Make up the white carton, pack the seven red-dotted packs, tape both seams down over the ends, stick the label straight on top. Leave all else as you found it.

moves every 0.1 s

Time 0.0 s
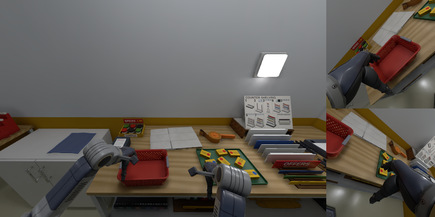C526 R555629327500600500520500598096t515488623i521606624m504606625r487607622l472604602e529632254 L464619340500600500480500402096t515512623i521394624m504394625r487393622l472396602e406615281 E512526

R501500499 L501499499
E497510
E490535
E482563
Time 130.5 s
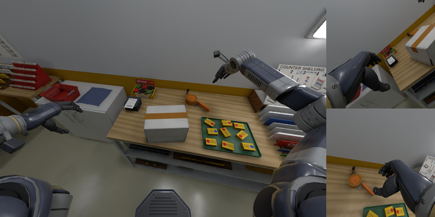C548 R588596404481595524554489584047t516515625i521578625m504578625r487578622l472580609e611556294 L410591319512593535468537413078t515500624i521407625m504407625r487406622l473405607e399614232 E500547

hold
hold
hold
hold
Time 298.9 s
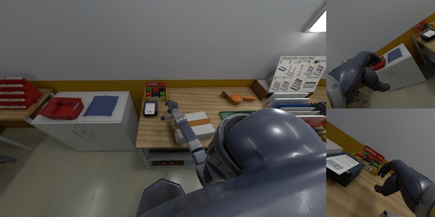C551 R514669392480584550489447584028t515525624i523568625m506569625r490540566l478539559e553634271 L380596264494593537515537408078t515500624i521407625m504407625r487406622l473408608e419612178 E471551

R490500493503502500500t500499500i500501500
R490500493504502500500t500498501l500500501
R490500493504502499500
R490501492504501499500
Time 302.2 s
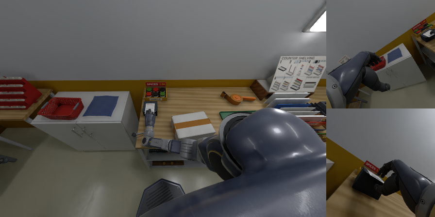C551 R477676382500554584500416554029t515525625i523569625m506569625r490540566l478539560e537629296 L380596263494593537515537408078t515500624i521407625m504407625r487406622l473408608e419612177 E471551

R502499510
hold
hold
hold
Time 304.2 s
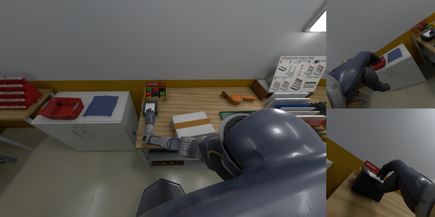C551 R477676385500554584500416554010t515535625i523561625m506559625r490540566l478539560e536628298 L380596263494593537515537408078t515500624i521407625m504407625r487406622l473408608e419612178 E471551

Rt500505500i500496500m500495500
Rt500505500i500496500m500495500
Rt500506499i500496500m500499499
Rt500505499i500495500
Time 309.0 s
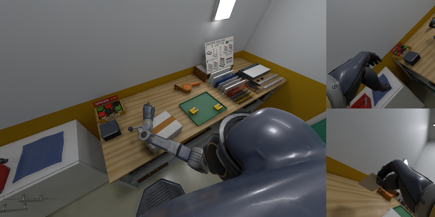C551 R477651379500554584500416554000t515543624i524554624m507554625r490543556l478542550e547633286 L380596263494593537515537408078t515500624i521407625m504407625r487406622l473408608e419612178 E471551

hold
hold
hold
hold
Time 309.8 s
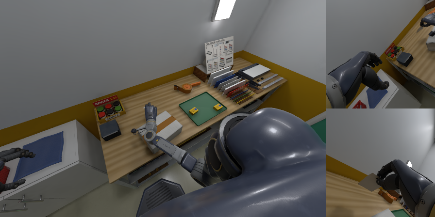C551 R480647374492557582493418556000t515543624i524554624m507554625r490543556l478542550e549634269 L391603273496595532504532405058t515490624i521418625m504416625r487416622l473420610e420620190 E471551

R514487484499489498500 L539524531495511501500t500489500i500512500m500512500r500512500l499509499e509516530
R513489483499489499500 L538523530495511502500t500490500i500512500m500512500r500512500l500505500e506509520
R513491482499489499500 L538523531495510502500t500491500i500506500m500512500r500511500l500506500e502505516
R513493481498489498500 L538523531495510502500t500492500i500504500m500505500r500505500l500505500
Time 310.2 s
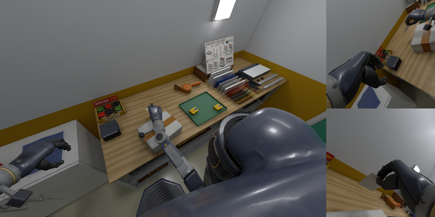C551 R486642367480558579481419556000t515543624i524554624m507554625r490543556l478542550e546631248 L408614287498597524488523404031t515478624i521432625m504431626r487430622l472428609e423626201 E471551

R514494482498489498500 L539523532495511502500t500497500i500502500m500504500r500504500
R514494483498489498500 L539523532495511501500t500497500r500502500
R514494483498489498500 L537522530495510501500t500494498i500503499m500503499
R514494484498490499500 L536522529495509502500t500498500i500501500m500500499
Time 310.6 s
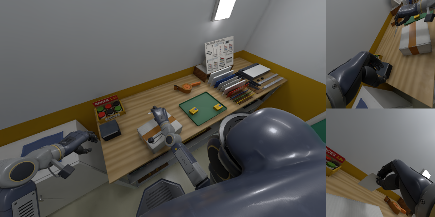C551 R491640359469562572469422554000t515543624i524554624m507554625r490543556l478542550e556628242 L424625301500599515472515405023t515472624i521434625m504435625r487434622l472432609e420626209 E471551

R513494484498490499500 L536522529496509502500t500494499i500502500m500502500
R514494483498490498500 L536522529496510501500t501489497i499505499m500503499e484493527
R512494485499491498500 L536522530495510501500t500502501i500499501m500499501e483490532
R510494487499493499500 L537523531495510501500e488489537
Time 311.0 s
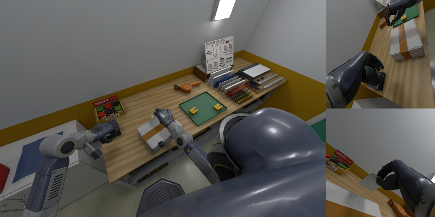C551 R496638351460565565459424551000t515543624i524554624m507554625r490543556l478542550e576623245 L440635314499600507457506410012t516464622i521438625m504437625r487434622l472432609e413623222 E471551

R507496491499495499500 L538523531496510501500t499508502e492489540
R504497494500496499500 L537523531496510501500i500499500m500499500
R502498496 L537523531495510501500
L537523531495510501500
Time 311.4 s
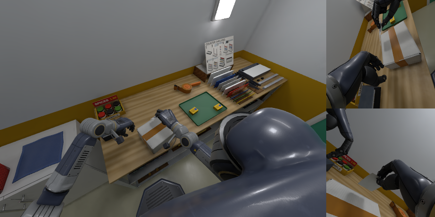C551 R498636348457566562455425549000t515543624i524554624m507554625r490543556l478542550e584619247 L457646328497600499443497418023t515472624i521434626m504434626r487434622l472432609e411617241 E471551

L531519526497509501500
L523513519498506500500
L513507510499503500500
hold
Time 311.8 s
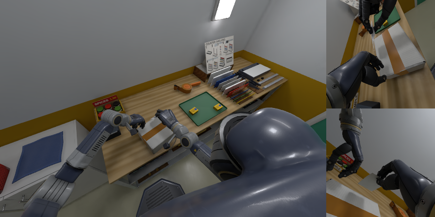C551 R498636348457566562455425549000t515543624i524554624m507554625r490543556l478542550e584619247 L468653336495600494435492424023t515472624i521434625m504434625r487434622l472432609e415613254 E471551

L499499499
hold
L499499499
hold
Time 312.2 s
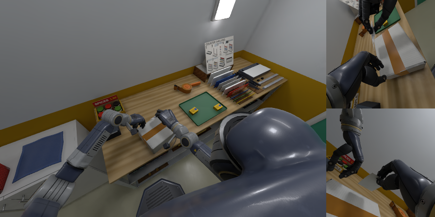C551 R498636348457566562455425549000t515543624i524554624m507554625r490543556l478542550e584619247 L468653337495600495435493424023t515472624i521434625m504434625r487434622l472432609e415613254 E471551

hold
R499500499
R499500498
hold
hold
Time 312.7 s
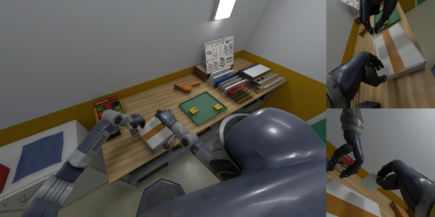C551 R498636348457566562455425549000t515543624i524554624m507554625r490543556l478542550e584619247 L468653337495600495435493424023t515472624i521434625m504434625r487434622l472432609e415613254 E471551

R500511498499501502500 L499500498
R501522497498502503500 L498500497
R502525496497502503500e508497509
R503523493498502502500 L501499499
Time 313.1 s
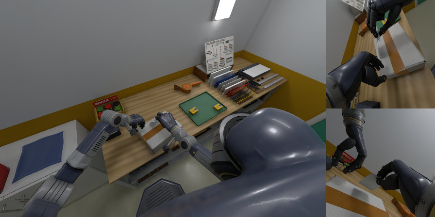C551 R498644347456566561459425552000t515543624i524554624m507554625r490543556l478542550e586618249 L467653336495600495435493424023t515472624i521434625m504434625r487434622l472432609e415613254 E471551

R507521489499501501500 L506499503
R509519486 L510500507
R510519486 L516501512
R509520487 L523502517
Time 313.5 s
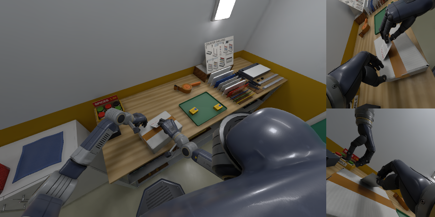C551 R501653342456566561460425553000t515543624i524554624m507554625r490543556l478542550e592615252 L471654340495600495435493424023t515472624i521434625m504434625r487434622l472432609e417612258 E471551

R507520490e509495512 L527503521e515487527
R505520492e507498513 L528503523
R504516494 L523503518
R502510496 L516502512
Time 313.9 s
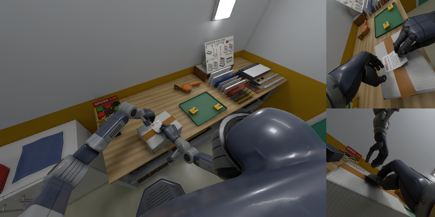C551 R504662339456566561460425553000t515543624i524554624m507554625r490543556l478542550e595613256 L483655349495600494435492424023t515472624i521434625m504434625r487434622l472432609e424607269 E471551

R500504496 L508500505
R500501497
hold
hold
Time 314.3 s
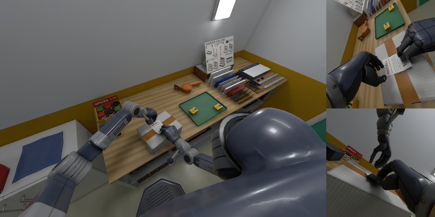C551 R504663338456566561460425553000t515543624i524554624m507555625r490543556l478542550e595613257 L485655351495600495435493424023t515472624i521434625m504434625r487434622l472432609e426606271 E471551

hold
hold
R499498498
hold
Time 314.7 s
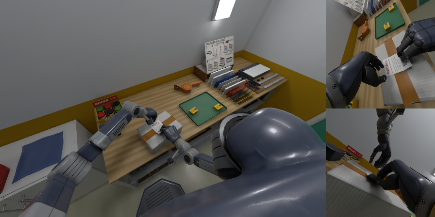C551 R504663338456566561460425553000t515543624i524554624m507554625r490543556l478542550e595613256 L485655351495600495435493424023t515472624i521434625m504434625r487434622l472432609e426606270 E471551

hold
hold
Rt502509497i499495498m499495498 L507509502
L513518506
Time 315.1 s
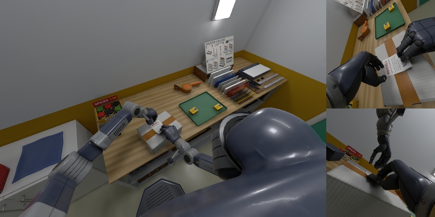C551 R504663338456566561460425553000t515543624i524554624m507554625r490543556l478542550e595613256 L486657352495600495435493424023t515472624i521434625m504434625r487434622l472432609e428606271 E471551

L513520506
L509517504
L504514501
L500510499
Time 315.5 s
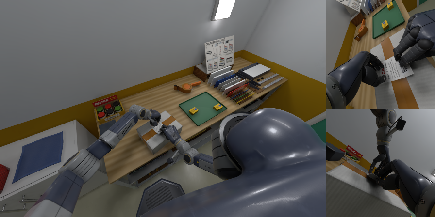C551 R504663338456566561460425553000t515543624i524554624m506554626r490543556l478542550e595613256 L491665354495600495435493424023t515472624i521435625m504434625r487434622l472432609e433606273 E471551

L499506498
L498506497
Li500497501
hold
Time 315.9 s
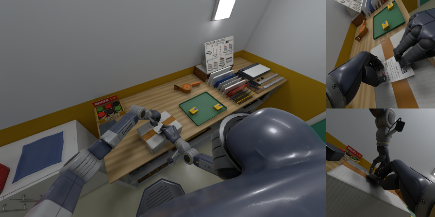C551 R504663339456566561460425553000t515543624i524554624m506554626r490543556l478542550e595613257 L491665355496600496435494424022t515472624i521437625m504435625r487434622l472432609e433607273 E471551

Rt502507498i499496499m500496499 Li500496501
Rt501502499i500499499m500499499 Lm500498501
Rt500499500i500501500m500501500 Li500495501
Rt500498500i500502500m500502500
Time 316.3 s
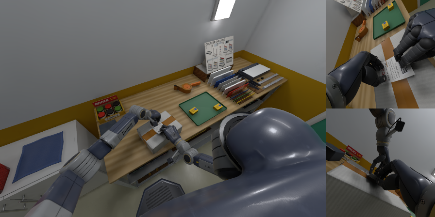C551 R504663339456566561460425553000t515542624i524555624m506555626r490543556l478542550e595613257 L491665355496600496435494424022t515472624i521436625m504435625r487434622l472432609e433607273 E471551

R499499499t500497500i500504500m500504500 Li500494502m500498501
Rt500496500i500505500m500505500 Lm500498501
Rt501490500i500506501m500506500r500498504l501498502 Lm500497501
R500499499t501490500i500503501r500499504l501498505 Li500494502
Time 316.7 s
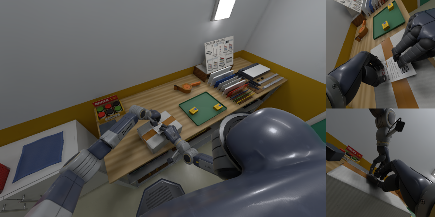C551 R504663339456566561460425553009t514537624i524560624m506560626r490542557l478541551e595613257 L491665355496600496435494424022t515472624i521436625m504435625r487434622l472432609e433607273 E471551

Rt501491500r500498507l500499504 Li500493502
Rt501493500l500499506
Rr500501503
Rr500500502 Li499492501
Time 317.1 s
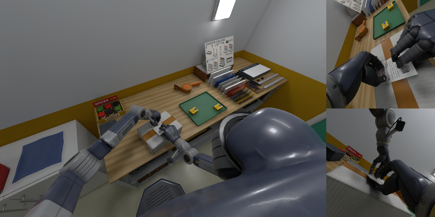C551 R504663339456566561460425553018t515529624i524561625m506563626r490541564l478539558e595613257 L491665355496600496435494424023t515472624i521436625m504434625r487434622l472432609e433607273 E471551

R501498498t500498500i500501500r500500502l501500502 Li499491501
Rt500499500 Lm500499501
Rt500503500 L498505498
R500499500t500504500 Li500492502
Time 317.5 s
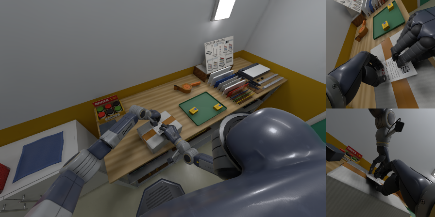C551 R504662339456566561460425553020t515528624i524562625m506563626r490541566l479539560e595613257 L491665355496600496435494424024t515472624i520434625m504433625r487434622l472432609e433607274 E471551

R501498498 Lm500500501
R505498492 Li501493502
R510498487
R512499483
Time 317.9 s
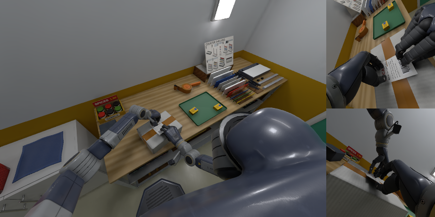C551 R506662336456566561460425553016t516531624i524562625m506563626r490541566l479539560e597610256 L491665355496600496435494424024t515472624i521434626m504434626r487434622l472432609e433607273 E471551

R512502483 Lm500501500
R508507489
R503511495e498502499 L500506496
R500509498e496504499 L505505490
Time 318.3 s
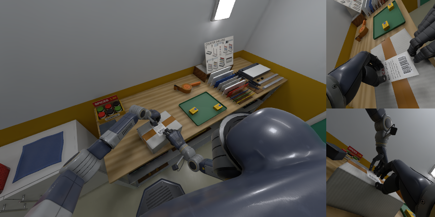C551 R510664331456566561460425553013t516534623i524562625m506563626r490541566l479539560e599608255 L491665355496600496435494424023t515472624i521434626m504434626r487434622l472432609e433607273 E471551

R499507499e497503501 L511505483i501493501
Rt499494502e498502502 L516506478
Rt499491503 L518506475i501496501
Rt500490503 L518506473i501498501
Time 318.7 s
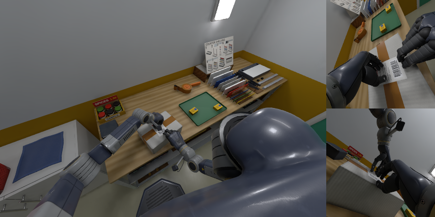C551 R510665331456566561460425553009t515538622i524562625m506563626r490541566l479539560e599608255 L497665348496600497436495424025t515472624i521430626m504434626r487434622l472432609e433610270 E471551

Rt500488503 L518506473i501499500
Rt500487503 L516502476i501501500e500505496
Rt500486503 L511499479i501501500
Rt500484503 L497496481i501502500
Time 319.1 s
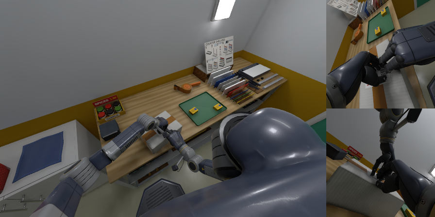C551 R510665331456566561461425553010t515538623i524562625m506563626r490541566l479539560e599608255 L503665339496600496435494424025t515472624i522430626m504434626r487434622l472432609e432613267 E471551

Rt499483503 L484496482
Rt499483503 L484502486i499503499
Rt499482503 L488507493
Rt499481503 L488506505
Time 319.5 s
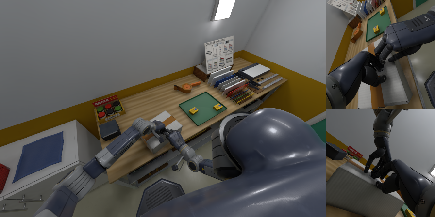C551 R510664331456566561461425553012t515536623i524562625m506563626r490541566l479539560e599608255 L498665333496600496435494424023t515472624i521434625m504435626r487434622l472432609e428616261 E471551

L485505514
Rt500480503 L481505520m500499500
Rt499479503 L480504522i500498501m500498500
L479504523m500497501
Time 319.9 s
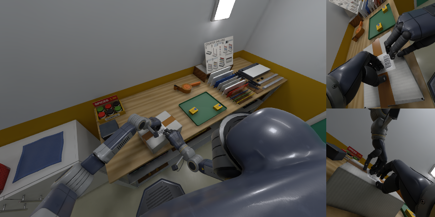C551 R510664331456565561461424552012t515535623i524562625m506563626r490541566l479539560e599609255 L491665341496600495435494424021t515472624i521437624m504436625r487434622l472432609e427613264 E471551

R501505499499500499500t499478503 L479503522i500496502
R501502498t500477503 L480500519i500495502m499497501e497489510
R502495497 L480494515i500495502
R504477494t499478503 L481477504i500495501
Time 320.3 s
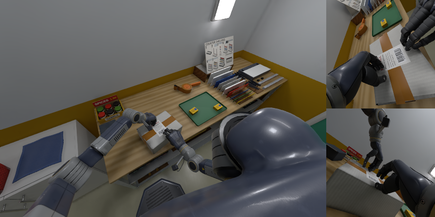C551 R510663331456566561461425553019t516529625i524562625m506563626r490541566l479539560e600607254 L483665349495600495435493424024t515472624i521433626m504433625r487434622l472432609e426609267 E471551

R506461491t499483502 L485461492500500500500i500499500m500501500
R505459491t500502500e511478483 L488463488i500502499
R503470493t500515498e506485486 L492474490
R501484497t500517498 L495486495
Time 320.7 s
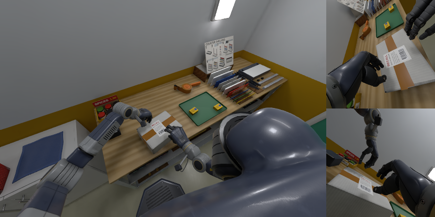C551 R512648328456566561460425553028t515520626i524562625m506563626r490541566l479539560e604598247 L477650346495600495435493424024t515472624i521434626m504434625r487434622l472432609e420607266 E471551

hold
hold
Rt500502499
hold
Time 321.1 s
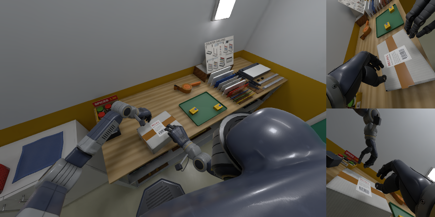C551 R512646328456566561460425553017t515531625i524562625m506563626r490541566l479539560e605598246 L477649346495600495435493424023t515472624i521434626m504434625r487434622l472432609e419607265 E471551

hold
R500500497
L500500498
L500500498
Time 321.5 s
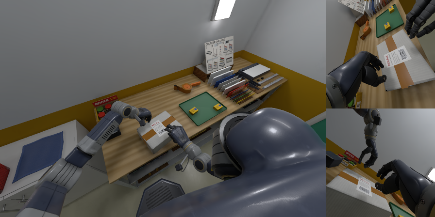C551 R512647328456566561460425553016t515531624i524562625m506563626r490541566l479539560e605598247 L477649346495600495435493424023t515472624i521434626m504434625r487434622l472432609e419607265 E471551

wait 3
Rt500499501i500502501
Rt500490502i500512503m500507501r500500503l500500501
Rt500475502i499527502m500521502r499501526l501498514
Rt500464499i498533499m499532501r496526551l499510537
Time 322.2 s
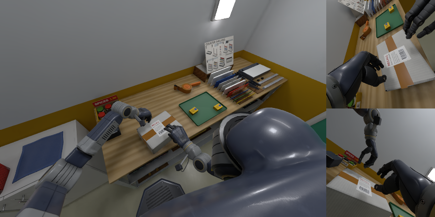C551 R512647328456566561460425553039t515520626i524576628m506571627r490539574l479537564e605598247 L477649345495600495435493424023t515472624i521434626m504434625r487434622l472432609e419607265 E471551

Rt500468496i497529496m498531499r496552550l493541546
Rm498523497r498562526l491562527
Rm499512498r501535505l494551504
Rr501517498l500522495
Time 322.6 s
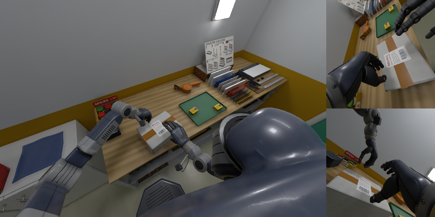C551 R512647328456566561460425553096t515489623i521605624m504605625r487599623l471595607e605598247 L477649345495600495435493424023t515472624i521434626m504434625r487434622l472432609e419607265 E471551

Ri500501500r500508498l501510495
hold
hold
hold
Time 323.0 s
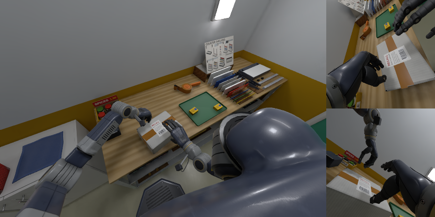C551 R512647328456566561460425553096t515488622i521606624m504606625r487607621l472604602e605598247 L477649345495600495435493424023t515472624i521434626m504434625r487434622l472432609e419607265 E471551

hold
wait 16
R501493508495502501500t500509502i500492501m500492500r500494500l500494503 L491499502501494499500t500508500i500492500m500492500r500491500l500492500
R501487517489504501500t500512503i500497501m500499500l500496502 L481499505502489498500t500517500i500483500m500484500r500484500l500485500
R500485519487504501500t501528503i500491503m500495501r500494500l500496502 L478499506503487498500t500523500i500477500m501481500r500478500l500480500
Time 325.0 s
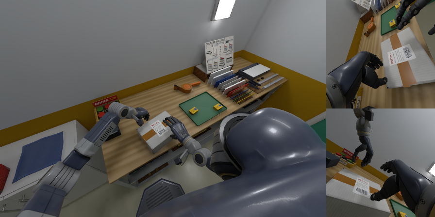C551 R513644333458572555463431563089t515498625i521601625m504602626r487602621l472600604e602599243 L472649347498600496444495417047t515484625i521422626m504422626r487422622l472420609e418608263 E471551

R500484519487503502500t500502500i500495500m500495500r500494500 L478500506503487498500t500522500i500478500m500479500r500482501l501482498
R504485521488502502500t500495499i500496500m500496500l500497502 L479501502503486498500m500485500r500486500e494506488
R508488522489502501500m500497499l500501500e433539478 L480503499503485497500r500492499l500494497e495508484
R511491523488502501500t500510501i500498501m500498500l500498501e449535504 L481505497503485497500
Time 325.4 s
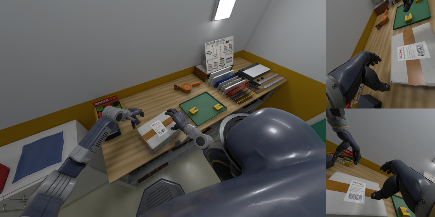C551 R515638343458580543468443575083t515499625i521596626m504597625r487596621l472599605e579613230 L463650349502600501463501407083t515502625i521404626m504404626r487404622l473406607e416612258 E471551

R521499529488501501500t501526500i500490502m500494500 L482510491504482498500
R533508536490499501500t500503500i500499500m500499500 L484518480504478497500
R535511532492497501500t500487499i500504499 L488519475504479497500
R529509522496496500500i500506498 L492513479503484498500
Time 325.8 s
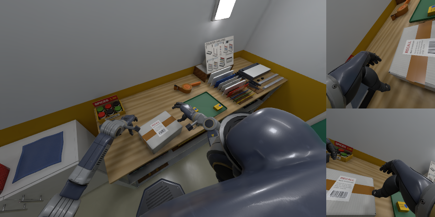C551 R528641356455584530467453582077t515503625i521595626m504595625r487596621l472595607e566626243 L456657341506600508493508401083t515502625i521404626m504404626r487403621l473407608e420622242 E471551

R524508515498497499500l500502499 L494510483502488498500
R522508514498498499500t500497499e480512526 L494511484502490498500
R521508514499497499500e475512530 L494511485502490499500
R519509512499497498500e482508527 L496509487502490499500
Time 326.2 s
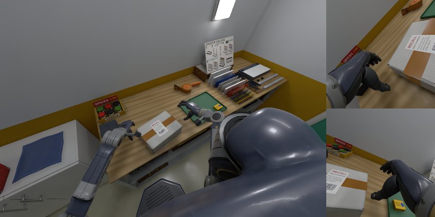C551 R538645363455585526462456581082t515498624i521596625m504595625r487596621l473595607e557632256 L454662335507599512510511401083t515502625i521404626m504404626r487403621l473407608e428629231 E471551

R516510509498498498500e505501517 L498509488501491499500
R516510508499498498500 L498508488501492499500
R517509509499497498500 L498508487502491499500
R516508509499497498500 L499508487502491499500
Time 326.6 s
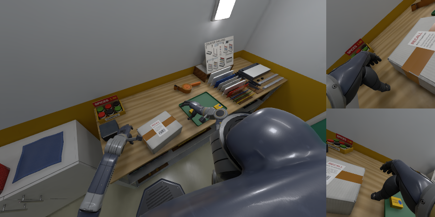C551 R544650367456587521457459580083t515498624i521596625m504595625r487596621l473595607e565631262 L453666330507599516524514404083t515502625i521404626m504404626r487403621l473407608e438633222 E471551

R509516510498497497500 L503511486502488498500
R497530512496496494500e520494517 L510516484503482497500
R483542512493495491500e514495522 L520520483504479496500
R470549509491495490500e508496525 L527520484504478496500
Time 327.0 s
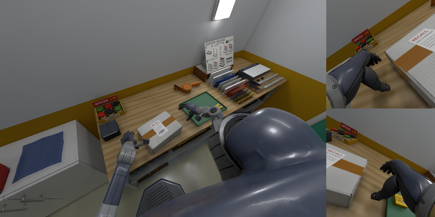C551 R541665372464593510448471580083t515498624i521596625m504595625r487596621l473595607e575628270 L459673324507597522550516415083t515502625i521404626m504404626r487403621l473407608e452634213 E471551

R467544506492495491500e504497524 L526516487504480497500
R473534503494496493500e501498520 L520512490503484498500
R483521501497498495500 L511507493502490499500
R493508499
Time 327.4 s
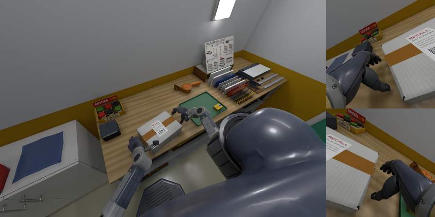C551 R532679374473596500441483579083t515498624i521596625m504595625r487596621l473595607e576626278 L467678320504596527566518427083t515502625i521404626m504404626r487403621l473407608e448634215 E471551

R499500498 L501500498
R500498498
hold
hold
